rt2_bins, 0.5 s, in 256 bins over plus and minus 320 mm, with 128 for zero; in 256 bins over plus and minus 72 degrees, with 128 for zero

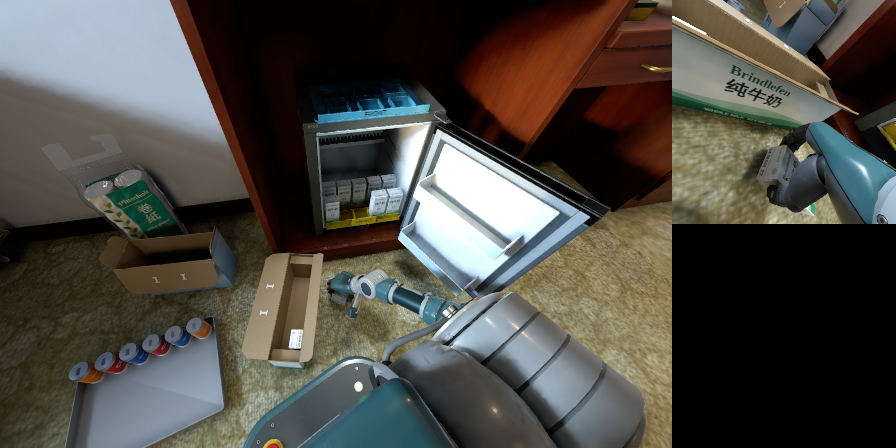R 395 -236 68, 0 1 -100, 89 46 0, 50, tips 15 14 124, 24 78 125, 7 79 125, -10 43 56, -22 42 51. Base. Head -32 52. Camera 115 -43 939, 52 -32 -79, -53 -85 0

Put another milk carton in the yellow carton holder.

0 133 118 143 128 128 128 162 128 128 128 128 128 128 128 128 128 128 128 128 128 128 128 128 128 128 128 128
